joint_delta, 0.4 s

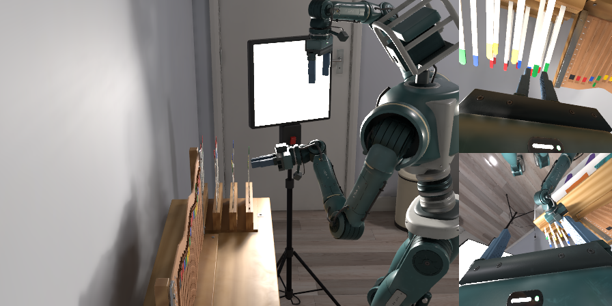R joints 145 12 -103 83 -37 97 -112, 352 -6 427, 0 0 -100, 0 100 0, 110. L joints 19 3 -43 110 -58 -86 58, 520 128 145, 86 47 -17, -48 88 0, 21. Torso joints 432. Base. Camera -302 1728 849, 47 -81 -35, -87 -49 -3

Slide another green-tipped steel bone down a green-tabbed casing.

L510504515487517515501500 B500500500
